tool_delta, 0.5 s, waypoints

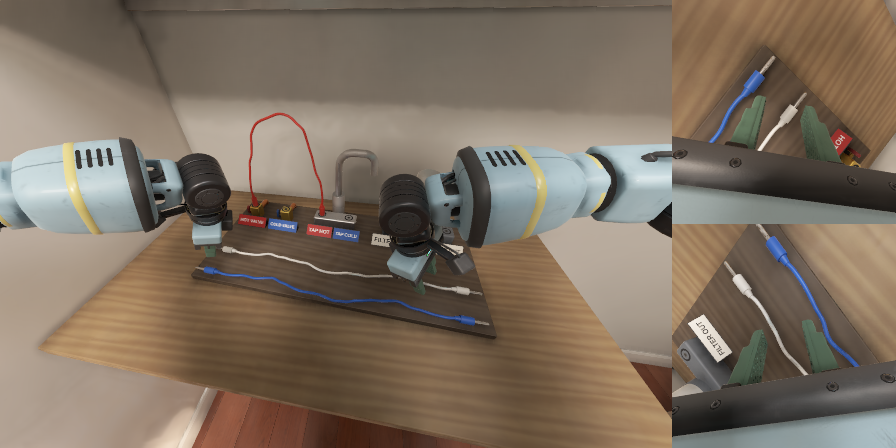R 182 386 270, 40 91 4, -60 29 -75, 40. L -296 386 369, -36 91 19, -26 -30 92, 40. Base. Head -3 41. Camera 481, 0 66 75, 100 0 0

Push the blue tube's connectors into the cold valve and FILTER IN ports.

R563493533500526465500 L510479508500525536500 B499500500
